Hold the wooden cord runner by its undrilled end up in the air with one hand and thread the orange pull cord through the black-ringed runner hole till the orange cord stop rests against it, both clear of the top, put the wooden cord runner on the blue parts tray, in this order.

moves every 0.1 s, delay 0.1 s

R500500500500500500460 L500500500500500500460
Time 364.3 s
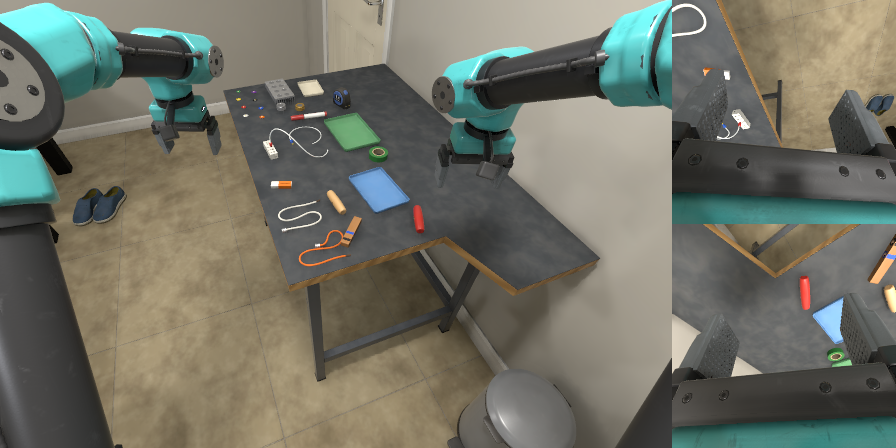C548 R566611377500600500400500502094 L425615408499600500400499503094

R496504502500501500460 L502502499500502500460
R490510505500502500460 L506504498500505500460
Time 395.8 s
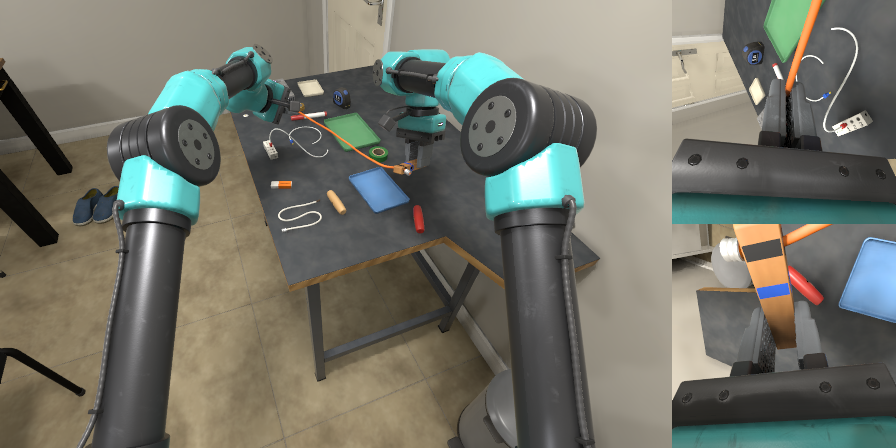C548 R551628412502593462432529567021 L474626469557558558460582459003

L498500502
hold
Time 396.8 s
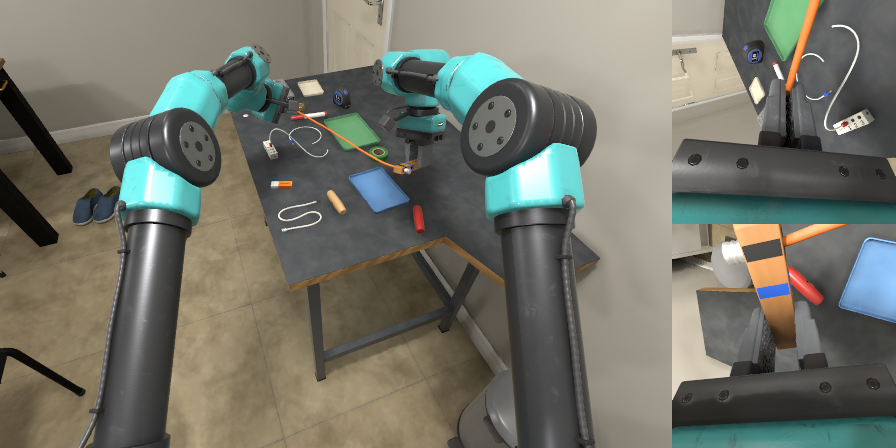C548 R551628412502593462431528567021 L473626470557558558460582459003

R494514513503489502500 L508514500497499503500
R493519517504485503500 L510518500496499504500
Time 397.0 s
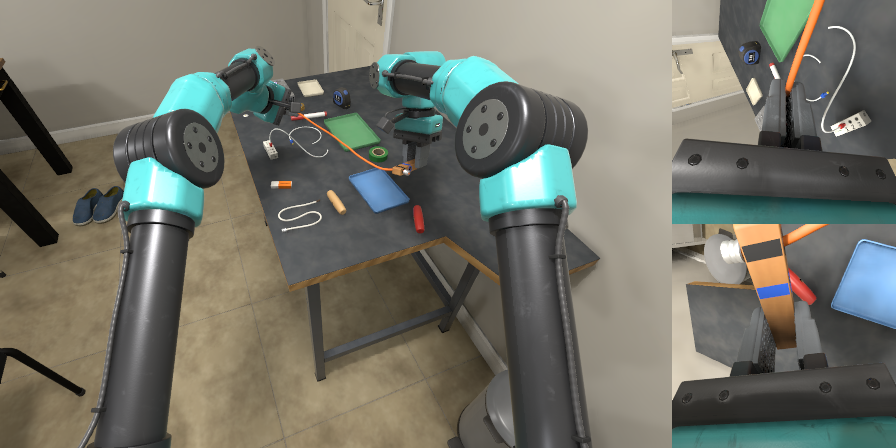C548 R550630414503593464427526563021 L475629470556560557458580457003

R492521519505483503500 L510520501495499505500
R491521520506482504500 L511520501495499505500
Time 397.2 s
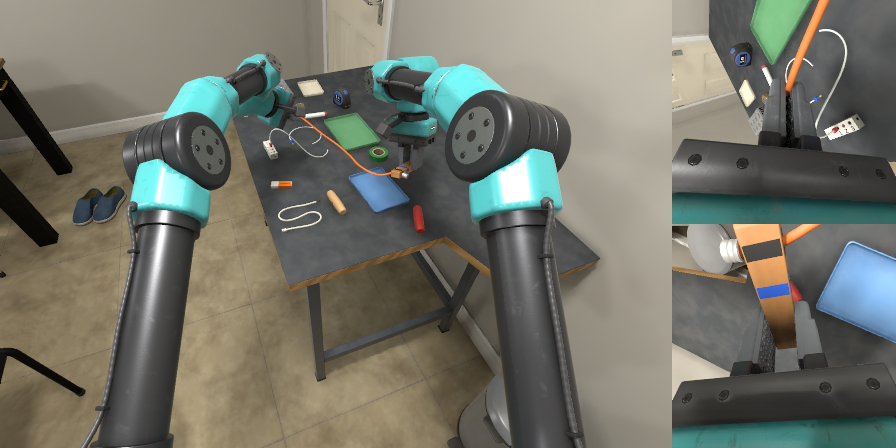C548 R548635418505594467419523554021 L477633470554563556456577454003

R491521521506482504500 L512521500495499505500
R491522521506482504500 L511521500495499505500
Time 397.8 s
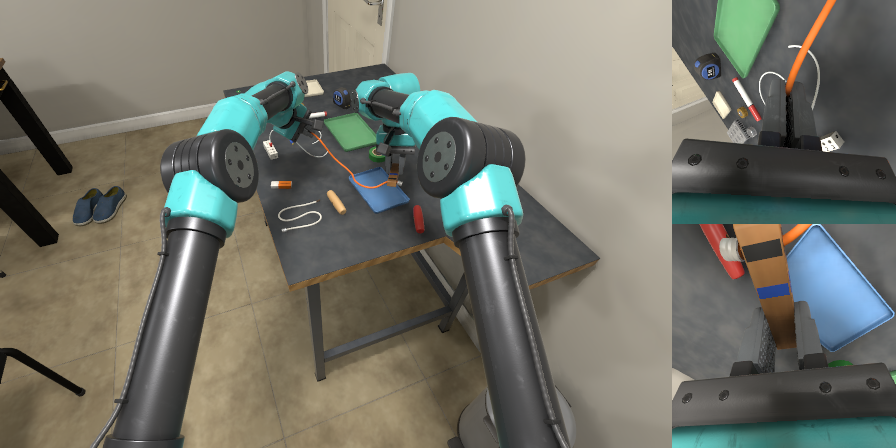C548 R542649431506598482402510519021 L484646470546575548449567445003

R490522521506482504500 L511522501495499505500
R490521521506483504500 L510521500495499505500
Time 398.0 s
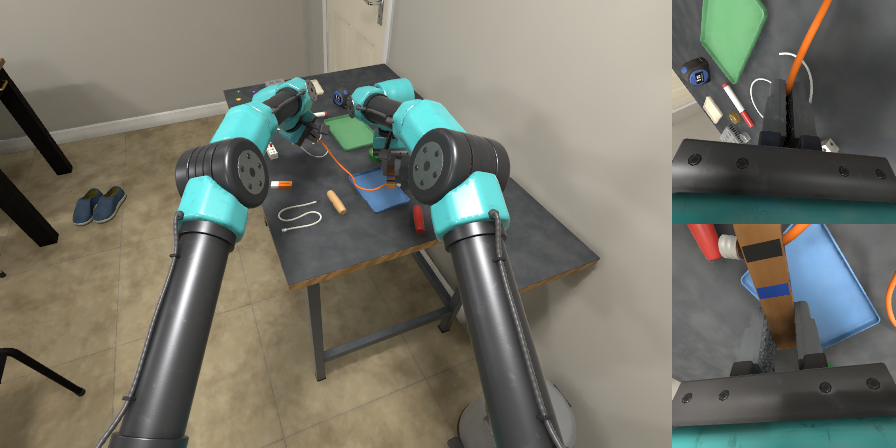C548 R540653436506599486400507506021 L486651471543578546447562442003

R490521521506483504500 L511521500495499505500
R490521520506483504500 L511520500495499505500
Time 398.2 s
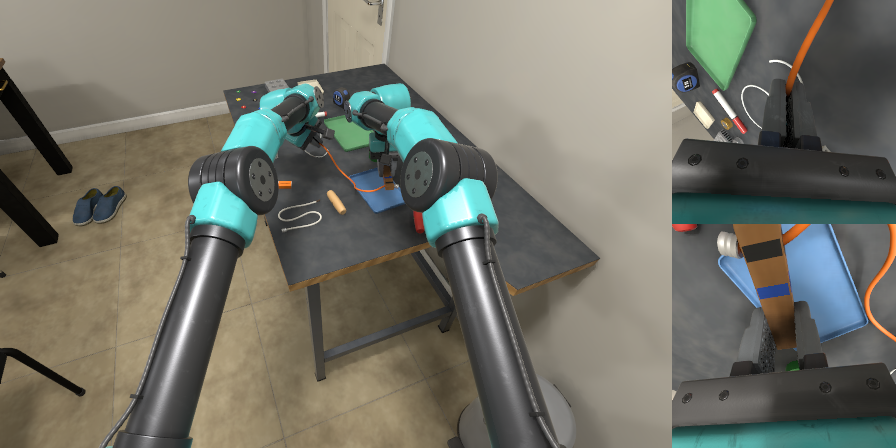C548 R538658441504600491400504493021 L489655471539581543446558440003

R491520518505484503500 L510520500496499504500
R492520516504486503500 L509520500496499503500
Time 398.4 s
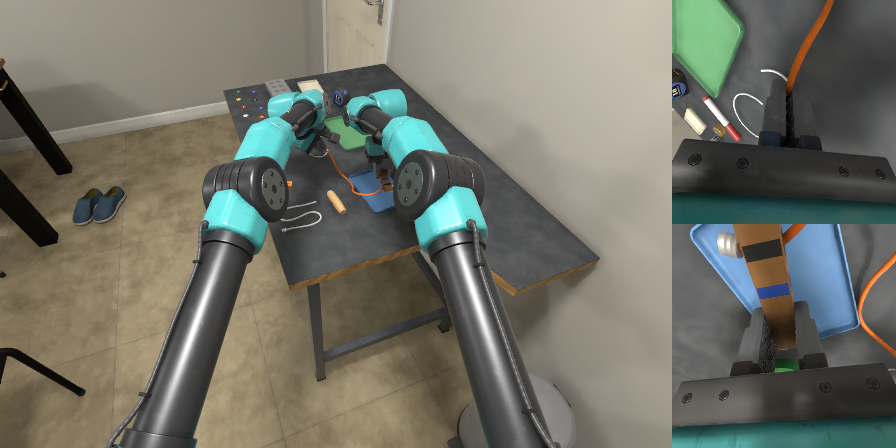C548 R536663445502600496402501480021 L491660471536584540444554437003

R495518511503490502500 L506518500497500502500
R498515506502495501500 L504515500499500502500
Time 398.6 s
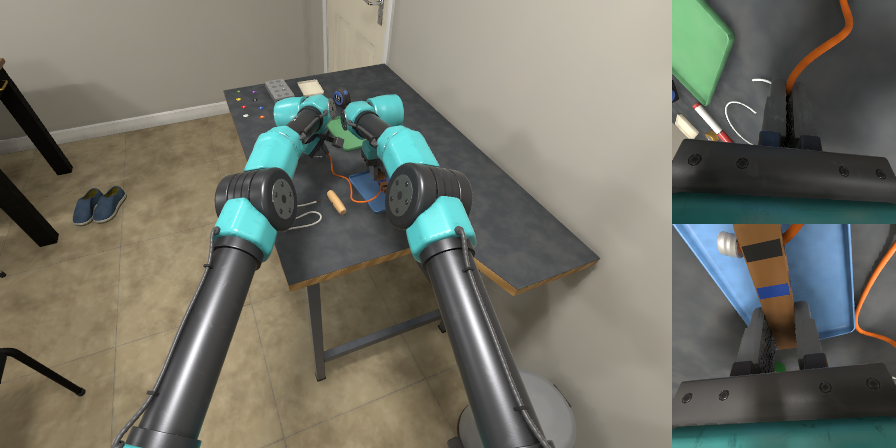C548 R534667448500600499404500471021 L493664471534586538443551435003

R498513502 L501514500
R499512500 L501512500500500500500
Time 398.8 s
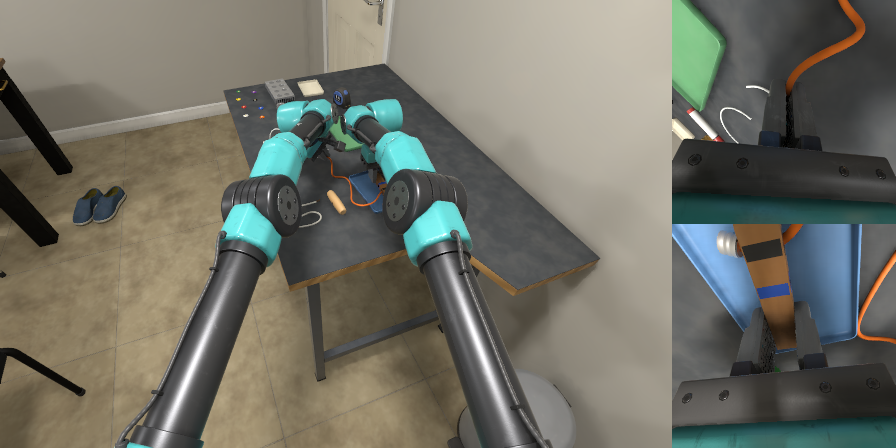C548 R534670449500600500405500468021 L493667471533587538443550435003

R500510500 L500509500
R500507500 L500507500
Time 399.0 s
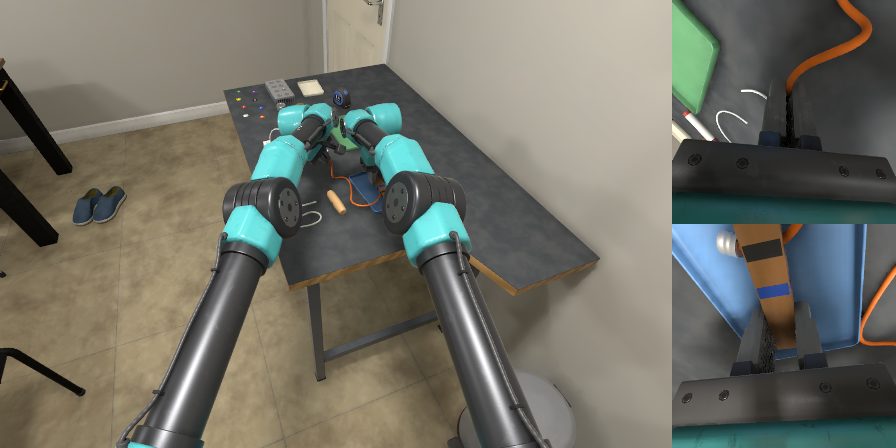C548 R534673449500600500405500468021 L493670471533587538443550435003

R500503500
hold
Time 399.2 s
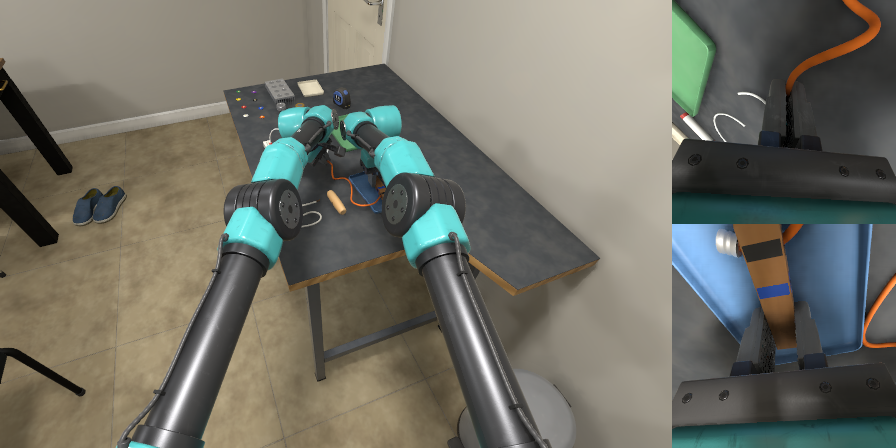C548 R534674449500600500405500468021 L493671471533587537443550435003

hold
hold
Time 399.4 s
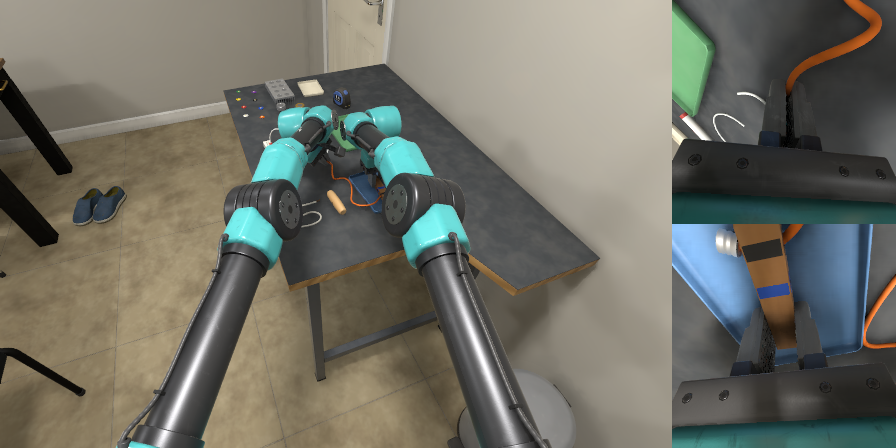C548 R534674449500600500405500468021 L493671471533587538443550435003

R500500500500500500512 L500500500500500500525
hold
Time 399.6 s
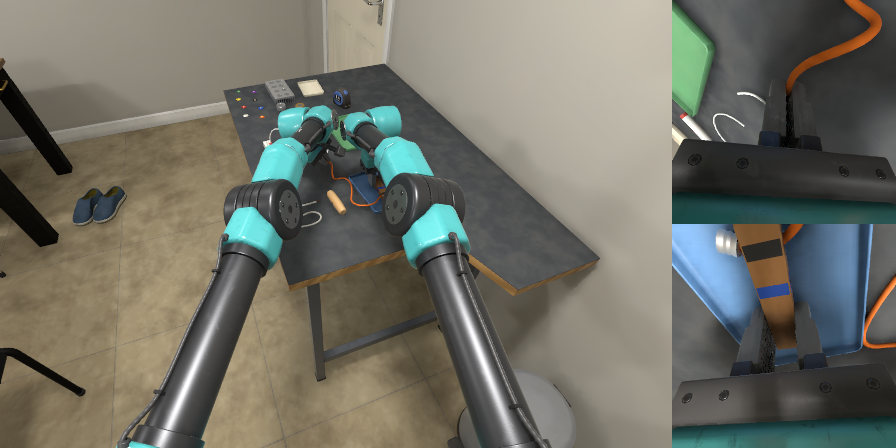C548 R534674449500600500405500468021 L493671471533587538443550435003

hold
hold
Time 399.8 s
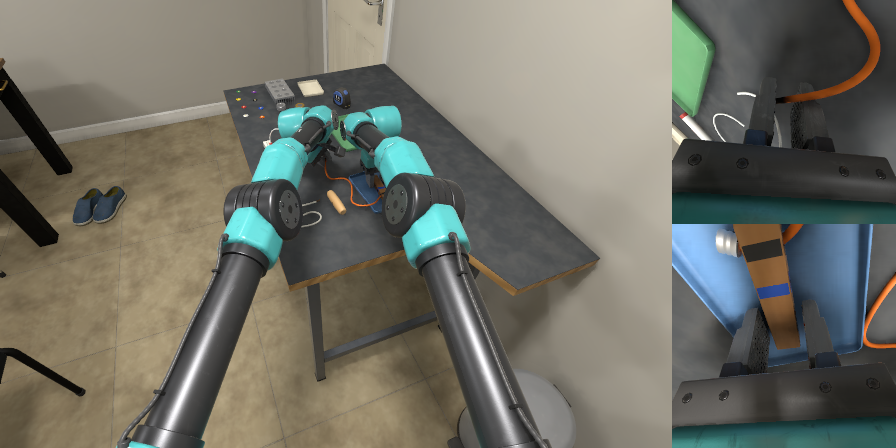C548 R534674449500600500405500468033 L493671471533587538443550435022

hold
hold
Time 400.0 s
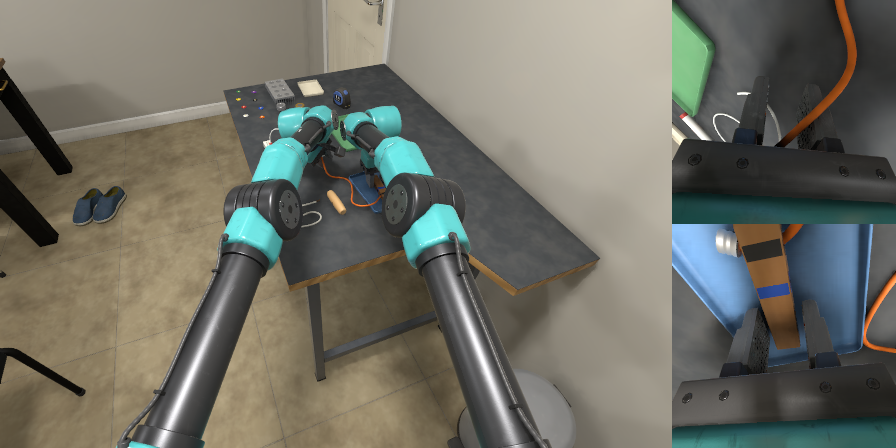C548 R534674449500600500405500468033 L493671471533587538443550435028

hold
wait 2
R500497500 L499498499
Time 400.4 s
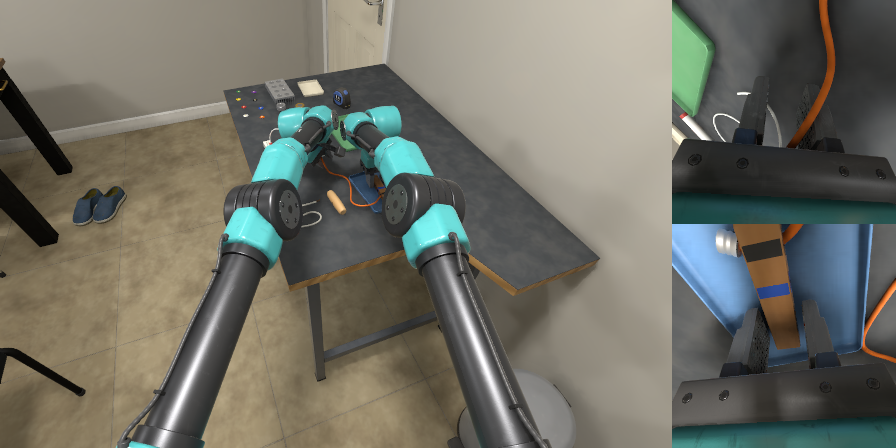C548 R534674449500600500405500468033 L493671471533587538443550435028

R500494500 L498494498
R501487500 L496488496
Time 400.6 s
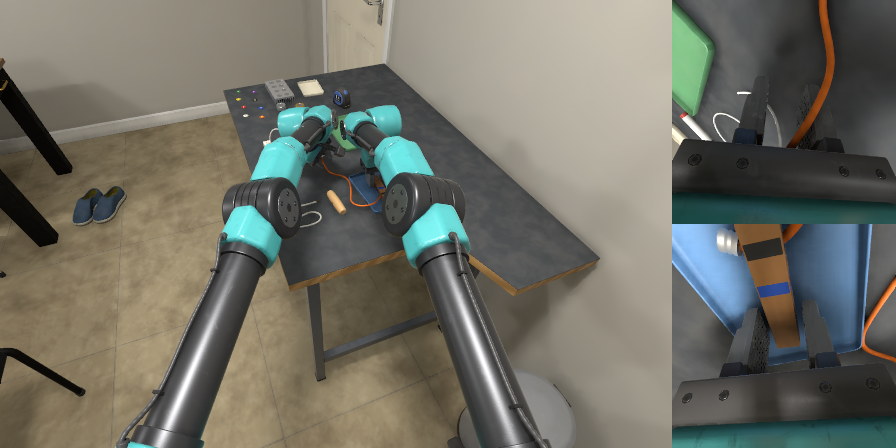C548 R534673449500600500405500468033 L493670470533587538443550435028

R502481499 L494482494
R506473497 L490475493
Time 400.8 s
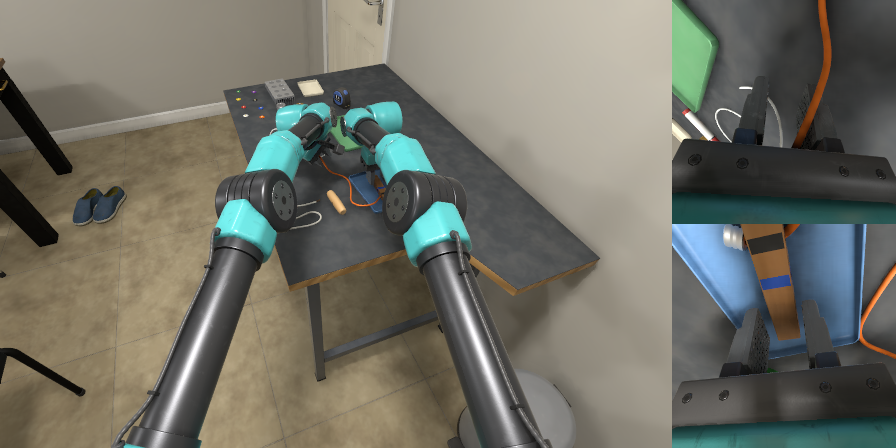C548 R534670449500600500405500468033 L492667469533587538443550435028

R511469494 L485471491
R516467491 L481468490
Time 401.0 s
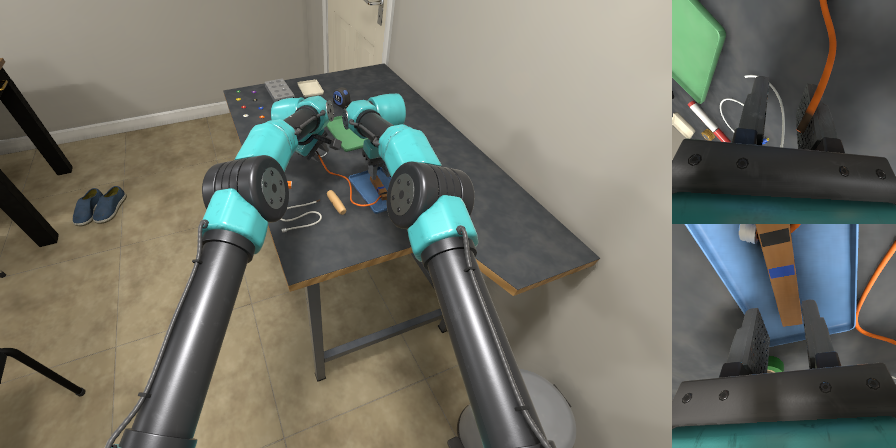C548 R536664448500600500405500468033 L490661468533587538443550435028

R519468490 L479467490
R516475492 L483475492
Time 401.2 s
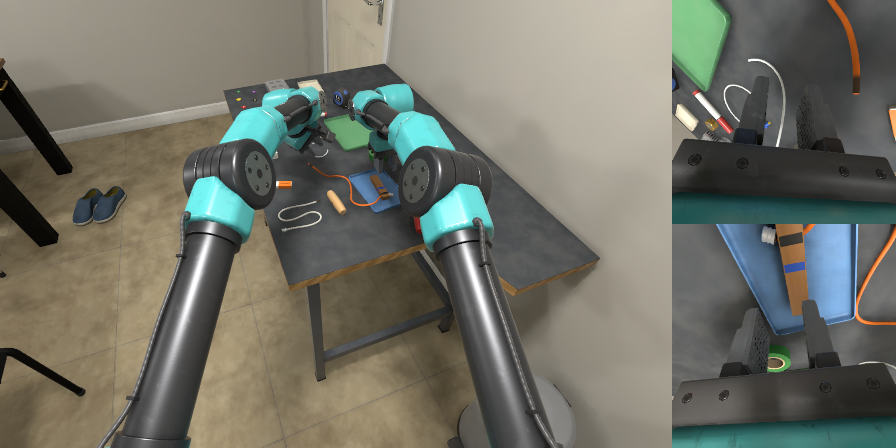C548 R540656446500600500405500468033 L485654466533586538443550435028

R511483494 L488483494
R506492497 L495493497
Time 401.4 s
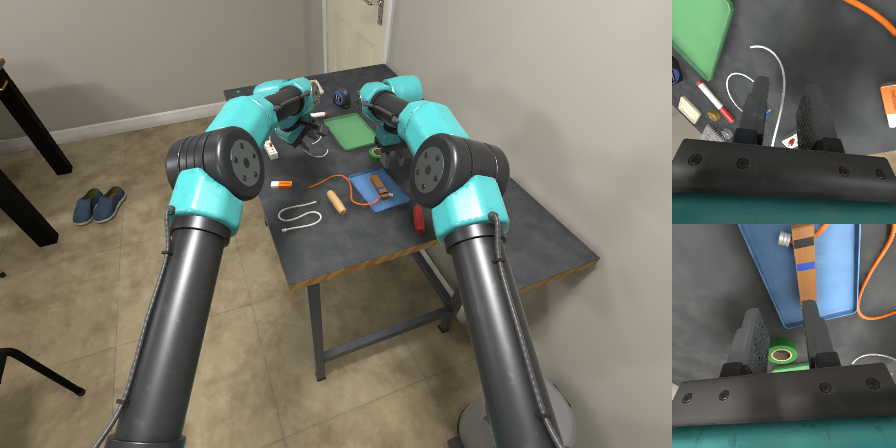C548 R543651444500600500405500468033 L482649464533586538443550435028

hold
L500501500
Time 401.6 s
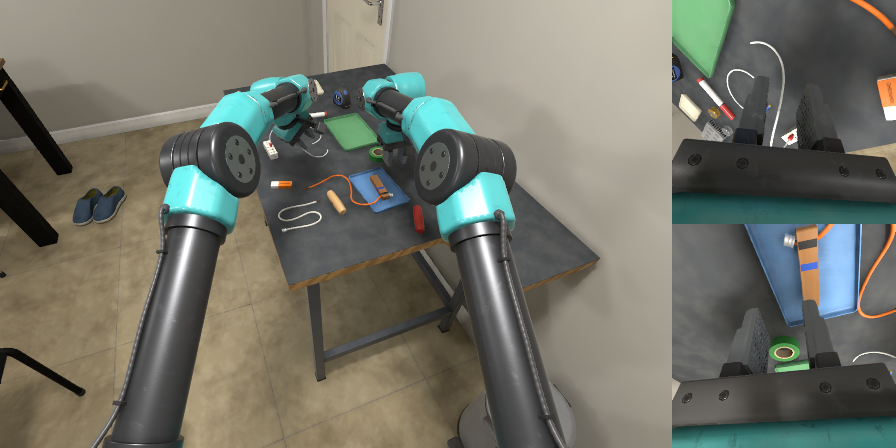C548 R544650444500600500405500468033 L481648463533587538443550435028

hold
hold
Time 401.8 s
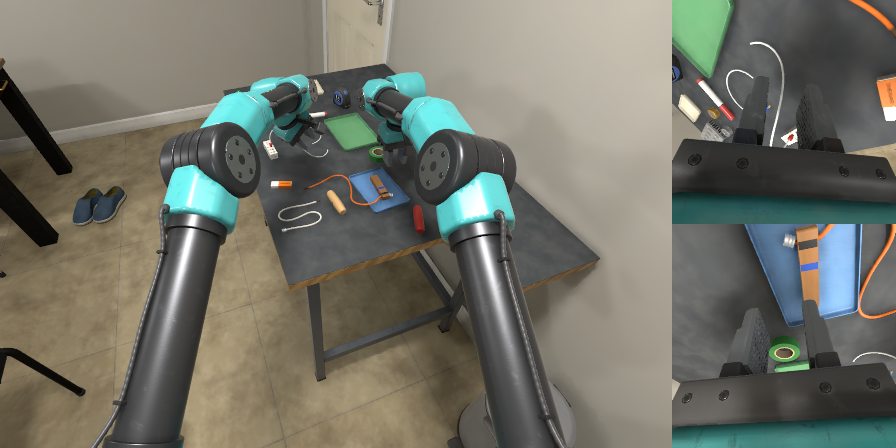C548 R544650444500600500405500468033 L481648463533587538443550435028

hold
hold
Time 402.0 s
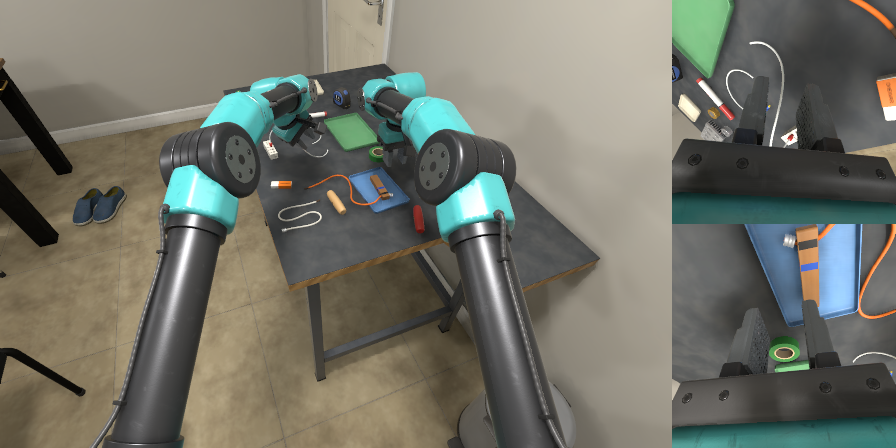C548 R544650444500600500405500468033 L481648463533587538443550435028

hold
hold
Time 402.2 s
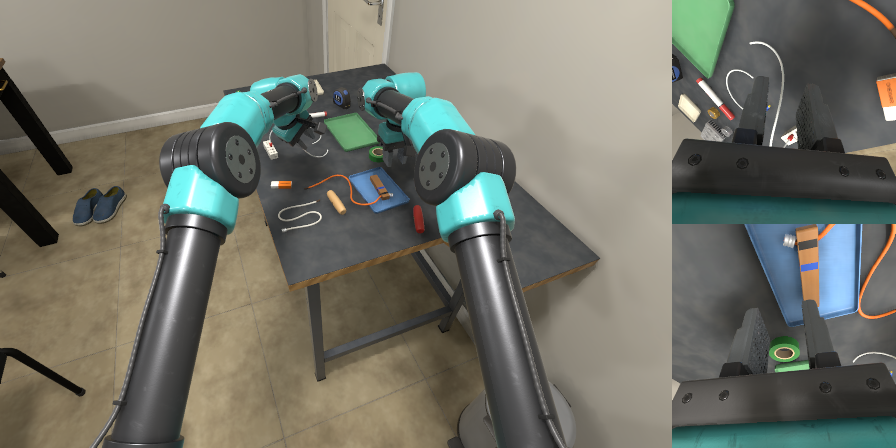C548 R544650444500600500405500468033 L481648463533587538443550435028

hold
hold
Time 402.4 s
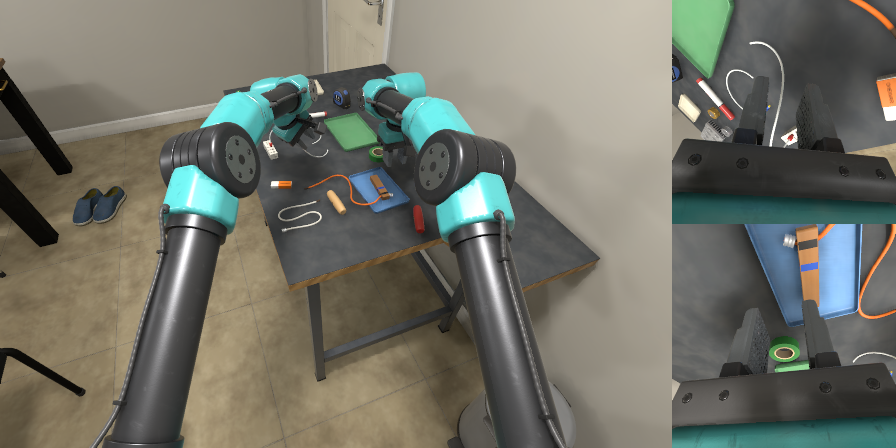C548 R544650444500600500405500468033 L481648463533587538443550435028

done
